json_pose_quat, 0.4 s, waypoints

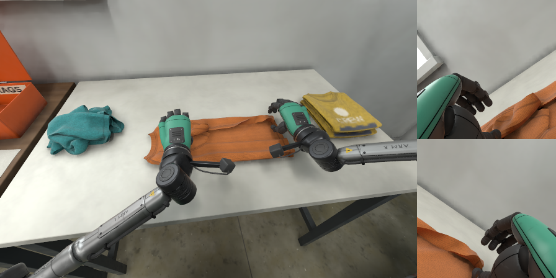R 596 -252 45, 67 6 -74, 74 5 68, 37, tips 15 21 124, 21 73 125, 4 73 125, -13 73 122, -27 75 109. L 545 35 59, 69 4 -72, -72 -6 -69, 37, tips 15 -21 125, 21 -72 126, 4 -72 126, -13 -73 121, -27 -75 109. Base. Head -4 36. Camera 174 -6 426, 67 -6 -74, -7 -100 1
{"right": {"position": [0.596, -0.252, 0.045], "rotation": [0.242, 0.635, 0.682, 0.270], "gripper": 0.037, "thumb": [0.015, 0.021, 0.124], "index": [0.021, 0.073, 0.125], "middle": [0.004, 0.073, 0.125], "ring": [-0.013, 0.073, 0.122], "little": [-0.027, 0.075, 0.109]}, "left": {"position": [0.545, 0.035, 0.059], "rotation": [0.267, -0.680, 0.632, -0.258], "gripper": 0.037, "thumb": [0.015, -0.021, 0.125], "index": [0.021, -0.072, 0.126], "middle": [0.004, -0.072, 0.126], "ring": [-0.013, -0.073, 0.121], "little": [-0.027, -0.075, 0.109]}, "base": [0.000, 0.000, 0.000], "head": [-0.068, 0.630]}

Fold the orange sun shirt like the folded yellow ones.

{"right": {"position": [0.569, -0.258, 0.065], "rotation": [0.237, 0.639, 0.682, 0.264], "middle": [0.004, 0.074, 0.126], "ring": [-0.012, 0.073, 0.121]}, "left": {"position": [0.518, 0.045, 0.077], "rotation": [0.261, -0.676, 0.640, -0.255], "thumb": [0.015, -0.020, 0.124], "ring": [-0.012, -0.073, 0.121]}}
